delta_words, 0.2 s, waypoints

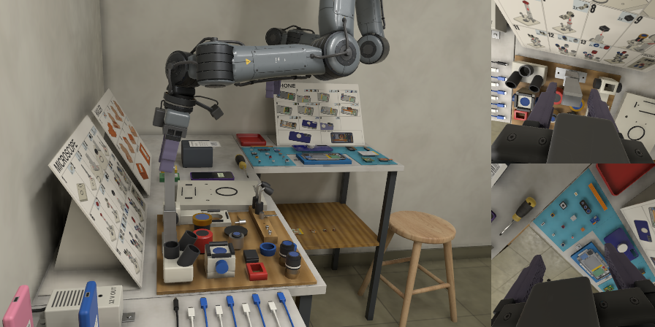R 120 253 1700, 0 100 0, 31 0 95, 94. L -161 301 919, -20 98 -4, -20 0 98, 50. Base. Camera 515, 2 31 95, 100 -5 0

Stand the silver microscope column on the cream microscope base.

R right 0 L left 1 down 20 away 1 cw 1 B500500500
